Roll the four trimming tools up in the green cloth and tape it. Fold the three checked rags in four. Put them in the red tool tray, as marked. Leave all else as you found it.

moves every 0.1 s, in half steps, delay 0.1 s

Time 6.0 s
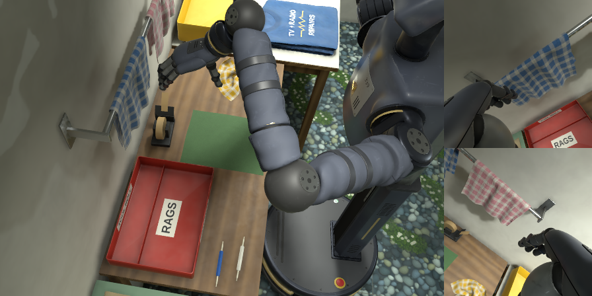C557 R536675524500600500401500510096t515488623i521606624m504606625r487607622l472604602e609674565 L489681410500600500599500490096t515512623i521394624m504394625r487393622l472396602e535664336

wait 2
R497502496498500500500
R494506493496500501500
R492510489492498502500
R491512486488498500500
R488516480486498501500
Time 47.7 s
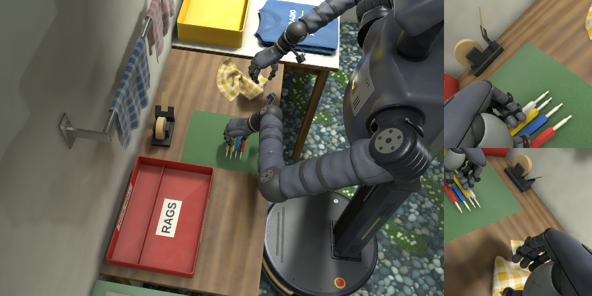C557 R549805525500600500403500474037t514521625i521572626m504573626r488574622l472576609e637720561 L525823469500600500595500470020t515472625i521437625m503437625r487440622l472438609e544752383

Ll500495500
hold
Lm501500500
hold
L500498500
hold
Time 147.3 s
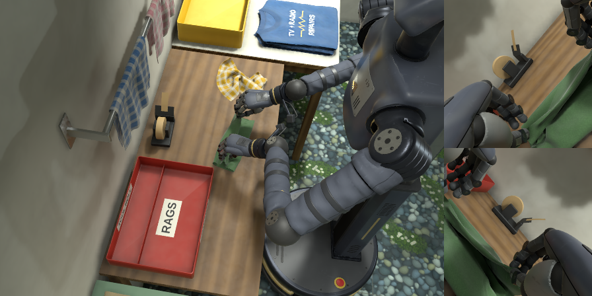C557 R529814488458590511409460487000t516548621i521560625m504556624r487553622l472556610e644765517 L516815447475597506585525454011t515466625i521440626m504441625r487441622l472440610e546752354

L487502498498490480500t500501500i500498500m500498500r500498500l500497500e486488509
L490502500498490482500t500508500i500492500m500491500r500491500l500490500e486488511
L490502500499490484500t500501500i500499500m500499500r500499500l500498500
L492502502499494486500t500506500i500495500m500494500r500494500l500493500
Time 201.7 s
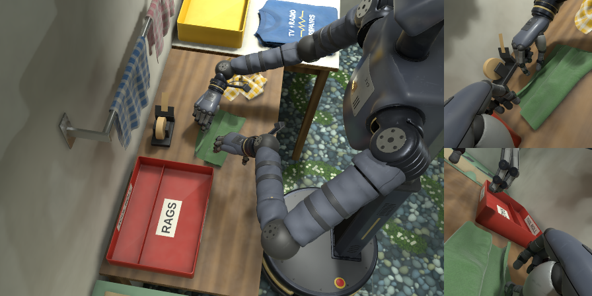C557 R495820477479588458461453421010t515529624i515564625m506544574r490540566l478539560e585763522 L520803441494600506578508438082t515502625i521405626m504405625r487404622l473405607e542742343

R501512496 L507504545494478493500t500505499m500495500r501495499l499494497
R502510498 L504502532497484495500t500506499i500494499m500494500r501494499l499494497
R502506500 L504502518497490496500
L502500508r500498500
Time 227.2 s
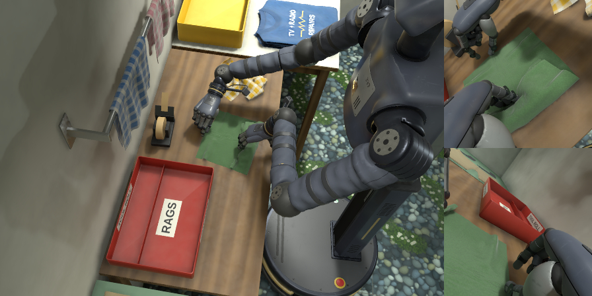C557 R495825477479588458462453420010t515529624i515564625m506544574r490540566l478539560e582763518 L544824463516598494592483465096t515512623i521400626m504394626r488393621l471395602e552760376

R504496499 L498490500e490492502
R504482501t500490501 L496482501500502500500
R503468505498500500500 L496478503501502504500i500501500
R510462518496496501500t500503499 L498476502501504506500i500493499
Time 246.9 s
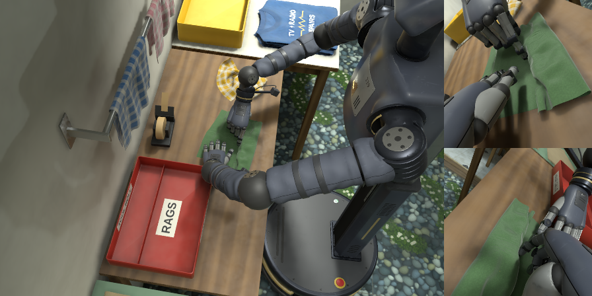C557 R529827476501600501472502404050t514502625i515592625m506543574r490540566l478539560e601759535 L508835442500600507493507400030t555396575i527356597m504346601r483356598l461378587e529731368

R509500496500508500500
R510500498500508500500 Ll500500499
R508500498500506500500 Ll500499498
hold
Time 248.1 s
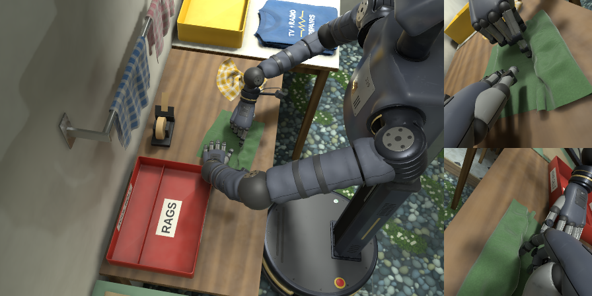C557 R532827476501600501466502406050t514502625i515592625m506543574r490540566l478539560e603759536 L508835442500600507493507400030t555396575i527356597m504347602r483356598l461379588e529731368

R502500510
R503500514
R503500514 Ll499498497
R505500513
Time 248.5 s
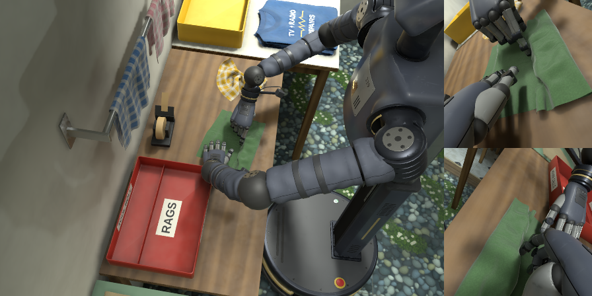C557 R532827478501600501466502406050t514502625i515592625m506543574r490540566l478539560e604759537 L508835442500600507493507400030t555396575i527356597m504347602r483356598l461379588e529731368

R504502511
R504502511
R506500511
R506500511500502500500
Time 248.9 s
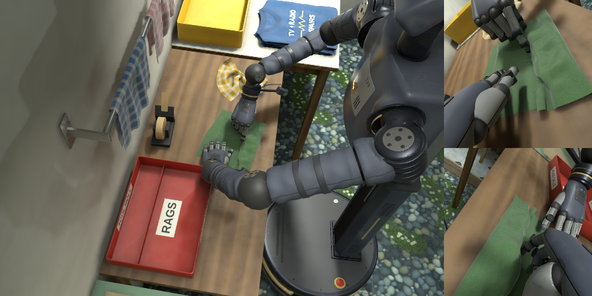C557 R533827480501600501466501406050t514502625i515592625m506543574r490540566l478539560e605758538 L508835442500600507493507400030t555396575i527356597m504347602r483356598l461380588e529731368

R506500511
R508500511 Lm500512511
R508500509
R508502509
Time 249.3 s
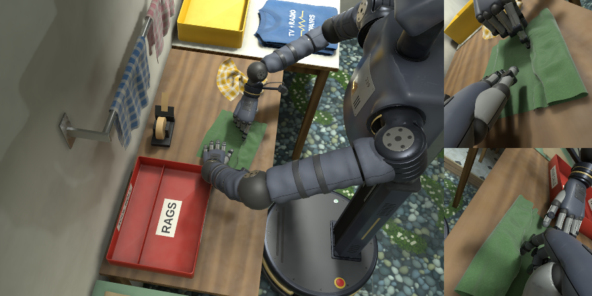C557 R535827483501600501465501406050t514502625i515592625m506543574r490540566l478539560e608756540 L508835442500600507493507400030t555396575i527356597m504347602r483356598l461380588e529731368

R508502509500502500500
R510500508
R510500508
R507500505
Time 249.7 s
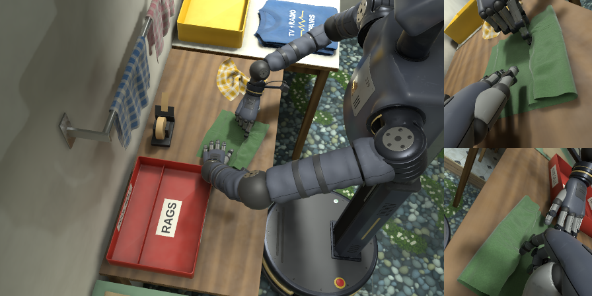C557 R537827485501600501465501407050t514502625i515592625m506543574r490540566l478539560e610755542 L508835442500600507493507400030t555396575i527356597m504347602r483356598l461380588e529731368

hold
hold
hold
R498494500 L501500494
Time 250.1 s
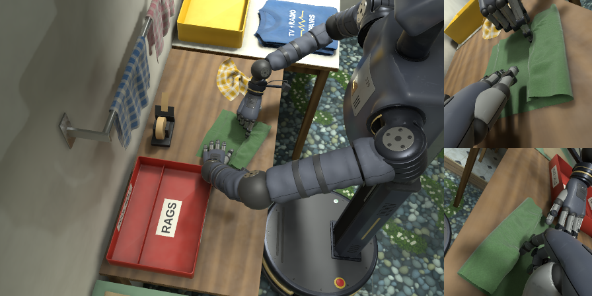C557 R538827485500600501465501407050t514502625i515592625m506543574r490540566l478539560e610755542 L508835442500600507493507400030t555396575i527356597m504347602r483356598l461379588e529731368

R496484501498500500500 L501486496492496500500m500511511
R495468503494500501500 L499466496494492499500
R495458505492500502500t500502500i500497500 L500454498496488501500m499506506
R496460509491502504500t501505500i501493500m500500499r500500499l501500499 L502464500500480502500m500495496
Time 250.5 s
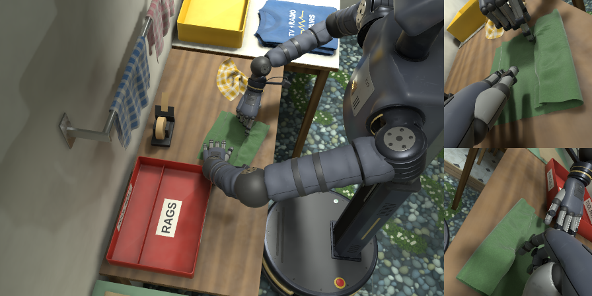C557 R537822485500600499465499407050t514502625i515592625m506543574r490540566l478539560e610754543 L508830441500600505497505400025t555396575i527356597m505357612r483356598l461379588e527726367

R496470511489502504500t500502500i500497500m499500500r500500499l501500500 L508484500505474503500m500492492
R495478515487502505500t500503500i500496500m500500499 L515496501509472504500m500493493
R492480520487504507500t500511500i500489500m500500498r500500498l500500498 L519500502511472504500m500495494
R493484524489504506500t501500500i500498500m501500500r500500501l499500500 L525502501511472504500
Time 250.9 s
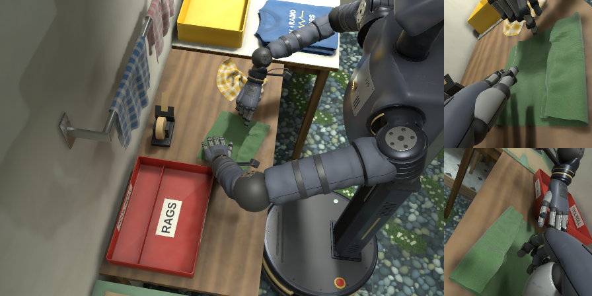C557 R535815488496599489463488408040t515508625i515583625m506544573r490540565l479539559e613750547 L510827442496599510518511402029t555396575i527356597m504349604r483356598l460379588e526723360

R495486527489502504500t501507500i501492500m500500499r500500499l500500499 L529500502511470504500
R496486529487502505500t500500499i500502500m500500502r500500501l500500501 L531500504511470504500m500499499
R496488529487502505500t500501500i500499500m500500501 L531500504509472504500
R496492531489502504500t499500500i500498500 L531502504509472506500
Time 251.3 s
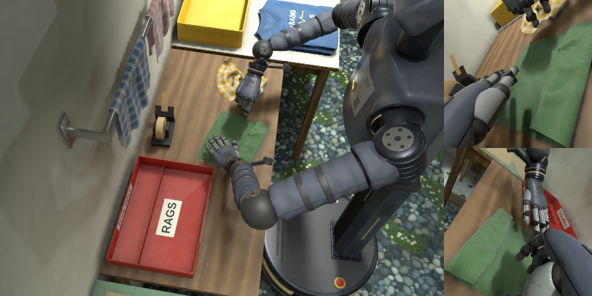C557 R534812494492598480462479410035t515512624i515580625m506543574r490540565l478539559e616748549 L516827443490598516538519410030t555396575i527356597m504347602r483356598l460379588e531731353

R494492532489502504500t500506500i500490499m500500499r500500499l501500499 L532502506511472506500e532546479
R494492532489504504500t500505500i500498500m500500501r500500501l501500500 L530502506511470504500
R494492530487502507500t500507499i500495499m500500499r500501500 L526500509509470504500
R494492530487502507500t500502500i500501500m500500501r500500501l500500501 L524504509507472507500
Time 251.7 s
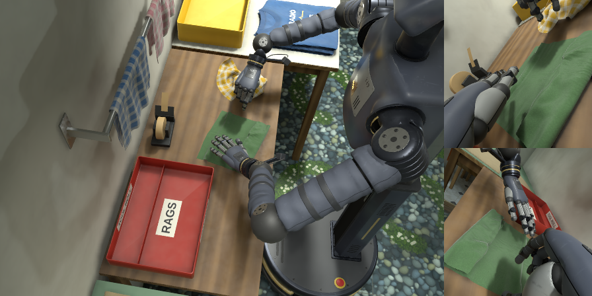C557 R533810500488595472461469413027t515517624i515575625m506543574r490540566l479539559e619747549 L522827445483596520556526422030t555396575i527356597m504347602r483356598l460379588e538740350

R492492530487502507500t500504500i500495500m500500499r500500499 L524506509506472509500
R494494530487502505500t501511498i501488498m500500497r500500497l500500498 L525508511506470509500
R494494532487502505500t500504500i500496500m500500501r500500501l501500500 L523512514506470509500e536548525
R492494532485502507500i500501500m500500501r500500501l500500501 L522516516506470509500e535546534
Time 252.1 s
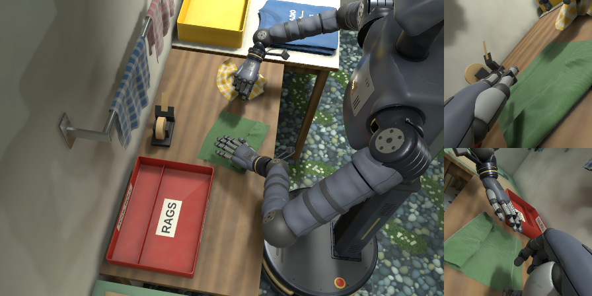C557 R531809506484592464462460417015t516524623i516566624m506543572r490540564l479539559e619749548 L526828446474594520568533435030t555396575i527356597m504347602r483356598l460379588e544748351

R491494535485502507500t500505500i500497500m500501500r499500500l500501500 L520516518506472509500
R491496535487502507500t500499500i500502500m500500501r500500501l500500501 L522518520504472509500
R491496535487502507500t500506499i500494499m500500499r500500499l500500499 L522520518504470509500
R492496530487502505500t499501501i499501501m500500501r500500501l500500501 L520518516506472507500
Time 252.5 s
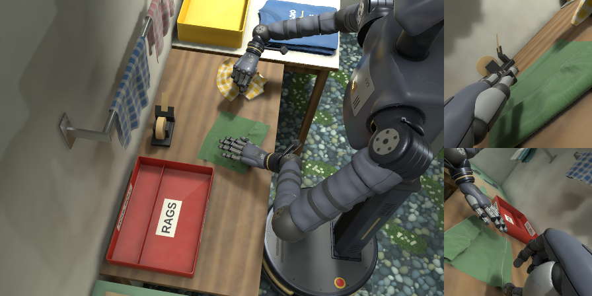C557 R529807514478586454463449423014t515526624i516567624m506543574r490540566l479539560e618751545 L531832451463591516579540455030t555396575i527356597m504347602r483356598l460379587e555761361

R493496528491500504500t499503501i499499501 L515516515505478505500
R496500519495500503500t500499501i500502501 L511512512503484505500
R496500511496500503500t501508498i501492498m500500499r500500499l500500499 L507508507501490504500
R497500505t500501500i500498500m500500501r501500500l501500500
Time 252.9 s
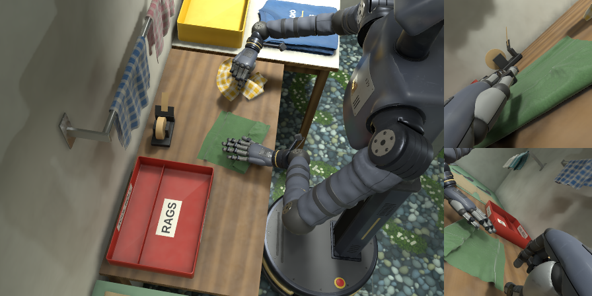C557 R528807518475582449464443426010t515529624i516565625m507544574r490540566l478539560e615752544 L533834453458590514583544466030t555396575i527356597m504347602r483356598l460378587e561766367

Rt500507499i500495499m500500499r500500499l501500499
Rt501511497i501491497m500500497r500500497l500500497 L500500500
Rt500497500i500502500m500500501r499500500l500499500 Ll500499499
Ri499505502l500500501 Ll500500499
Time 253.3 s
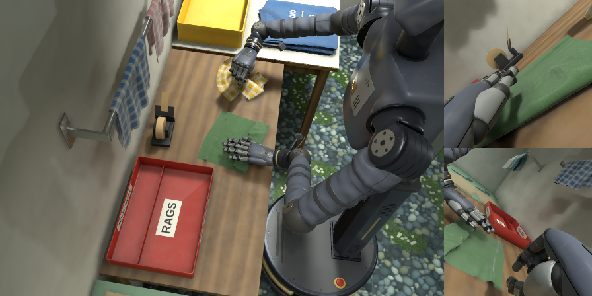C557 R528807518475582449464443426000t516538622i516557623m507544572r490540564l479539558e615752544 L533835453457589513583544466030t555396575i527356597m504347602r483356598l460378587e562766367

Rr500500502
Ll500499498
L500506502502498500500
L503514504
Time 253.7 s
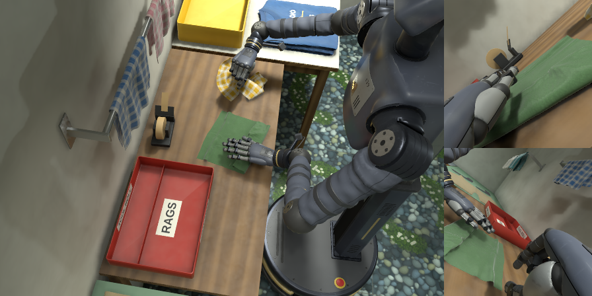C557 R528807518475582449464443426010t515529624i515565626m507543575r490540566l479539560e615752544 L533835453457589514583545467030t555396575i527356597m504347602r483356598l460378585e562766368

L505518505504496499500e505506513
L505516503e505504513
L503516504502496500500
L503516504502496500500
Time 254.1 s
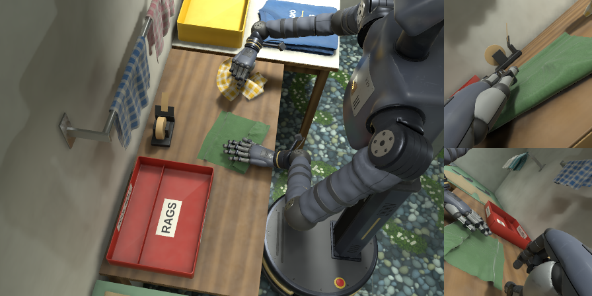C557 R528807518475582449464443426010t515529624i515565626m507543575r490540566l479539560e615753544 L534838454458589514584545470030t555396575i527356597m504347602r483356598l460377585e563767370

hold
hold
L500500500
hold
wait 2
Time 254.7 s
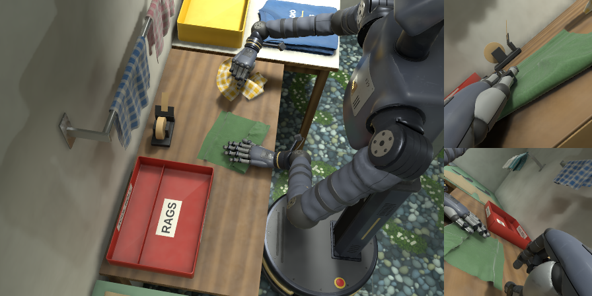C557 R528807518475582449464443426010t515529624i515565626m507543575r490540566l479539560e615752544 L535840455457589514585545471030t555396575i527356597m504347602r483356598l460377585e564768371

L500500500
L498502500
L496504503
L495502503
L493502504
L491502504
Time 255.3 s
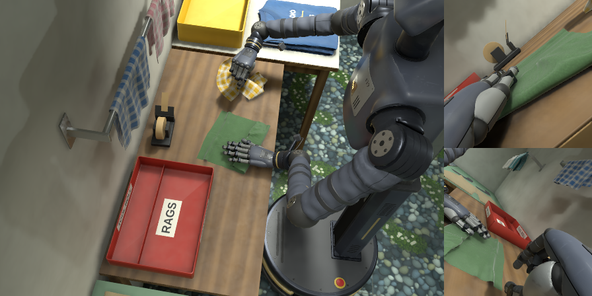C557 R528807518475582449464443426010t515529624i515565626m507543575r490540566l479539560e615752544 L534841455457589514585545471030t555396575i527356597m504347602r483356598l460377585e565768372

L489502506
L489504504
L489506504
L491504504
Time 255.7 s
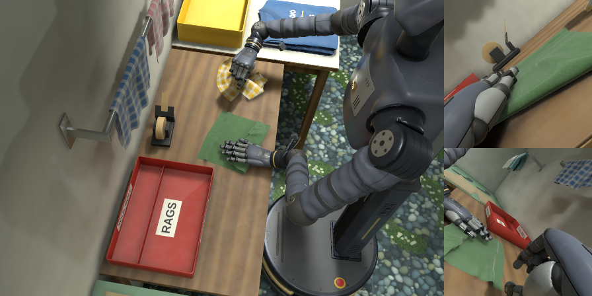C557 R528807518475582449464443426010t515529624i515565626m507543575r490540566l479539560e615752544 L531841456457589514585545471030t555396574i527356597m504347602r483356598l460377585e564767374

L491504504
L491504504
L489502504500500500500
L489504504t499500501
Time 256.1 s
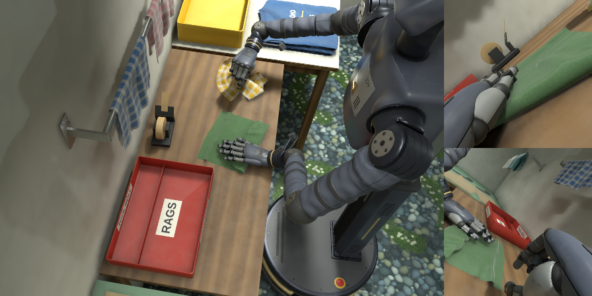C557 R528807518475582449464443426010t515529624i515565626m507543575r490540566l479539560e615752544 L529842457457589515585545471030t555396574i527356597m504347602r483356598l460377585e564767374

L489504504t500500501
L491504504
L491504504
L489504504t501501501
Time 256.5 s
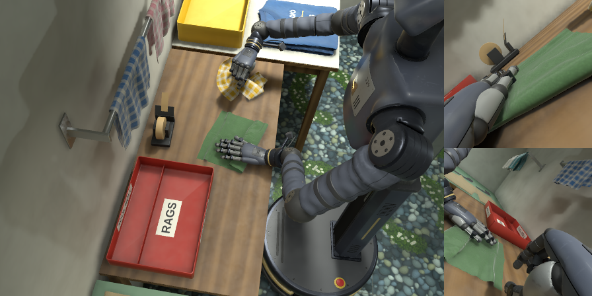C557 R528807518475582449464443426010t515529624i515565626m507543575r490540566l479539560e615752544 L527842459457589515584545471030t556396574i527356597m504347602r483356598l460377585e563767376

L488504502
L488504502
L489504504
L489504504
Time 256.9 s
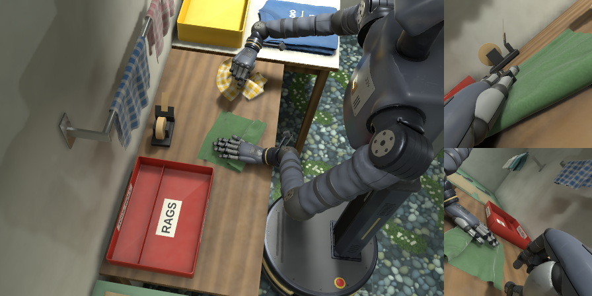C557 R528807518475582449464443426010t515529624i515565626m507543575r490540566l479539560e615752544 L525842460457589515585545471030t556396574i527356597m504347602r483356598l460377585e563767377

R500500500 L491504504t500500501
L489504504
L488504502t501500500
L490504500t496499500
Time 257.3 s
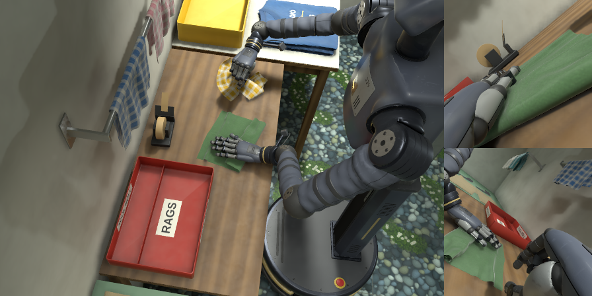C557 R528807518475582449464443426010t515529624i515565626m507543575r490540566l479539560e615752544 L523842461458589515585545471031t557397575i527356597m504347602r483356598l460377585e562766378

L492506500
L496504501t499500500
L498504500
Lt503501500
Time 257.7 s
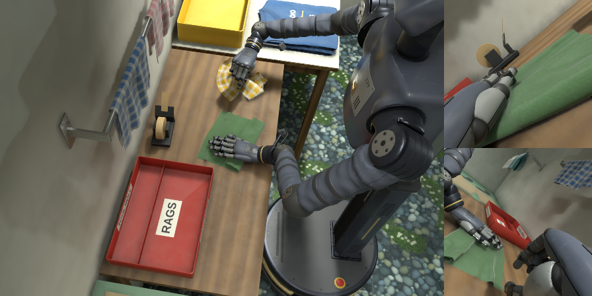C557 R528807518475582449464443426010t515529624i515565626m507543575r490540566l479539560e615752544 L521842461458589515585545471029t553396575i527356597m504347602r483356598l460377585e562766379

hold
hold
Lt501500500
Lt502500500
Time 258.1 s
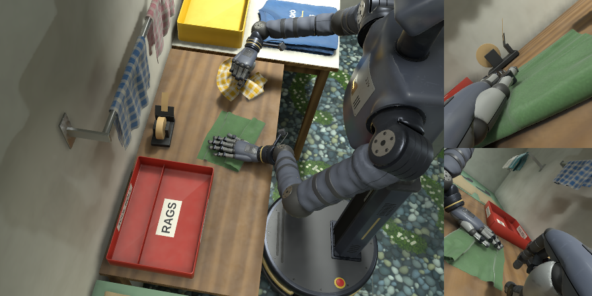C557 R528807518475582449464443426010t515529624i515565626m507543575r490540566l479539560e615752544 L521842461458589515585545471030t555396575i527356597m504347602r483356598l460377585e562766379

L500504500
L496504501
L492504502
L490506502
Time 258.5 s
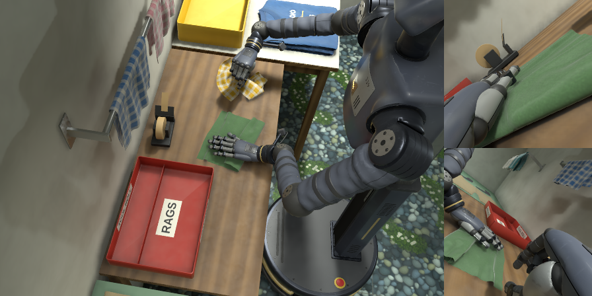C557 R528807518475582449464443426010t515529624i515565626m507543575r490540566l479539560e615752544 L521842462458589515585545471030t557397574i527356597m504347602r483356598l460377585e562766379

L488504502t498499500
L488504502
L487504505t498499500
L487504505
